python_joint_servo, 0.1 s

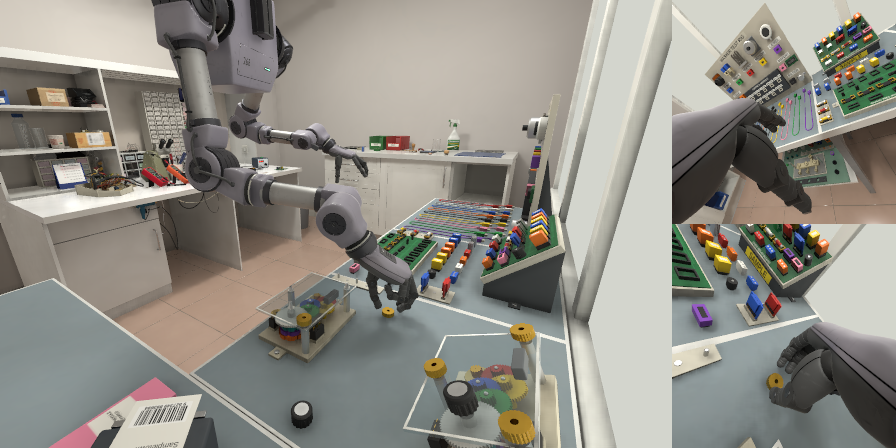R joints 2 7 82 16 -48 -14, 485 -304 31, 0 0 -100, 99 17 0, 30, tips 15 25 124, 23 70 125, 5 69 125, -11 40 66, -27 38 60. L joints -46 20 133 -4 -36 23, 290 320 189, 24 0 -97, -97 0 -24, 96, tips 15 12 123, 26 -105 124, 5 -106 125, -16 -106 122, -40 -102 103. Torso joints 575. Base. Camera 503 -867 391, -22 92 -31, 97 22 -1
right.servo_j([0.037, 0.126, 1.431, 0.280, -0.840, -0.249])
right.gripper.move(0.030)
right.move_thumb(0.015, 0.025, 0.124)
right.move_index(0.023, 0.070, 0.125)
right.move_middle(0.005, 0.069, 0.125)
right.move_ring(-0.011, 0.040, 0.066)
right.move_little(-0.027, 0.038, 0.060)
left.servo_j([-0.808, 0.356, 2.314, -0.072, -0.626, 0.407])
left.gripper.move(0.096)
left.move_thumb(0.015, 0.012, 0.123)
left.move_index(0.026, -0.105, 0.124)
left.move_middle(0.005, -0.106, 0.125)
left.move_ring(-0.016, -0.106, 0.122)
left.move_little(-0.040, -0.102, 0.103)
torso.move(0.575)
base.move(0.000, 0.000, 0.000)

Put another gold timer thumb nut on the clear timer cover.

right.servo_j([0.044, 0.121, 1.381, 0.286, -0.799, -0.265])
right.gripper.move(0.029)
right.move_index(0.022, 0.069, 0.125)
right.move_ring(-0.012, 0.040, 0.065)
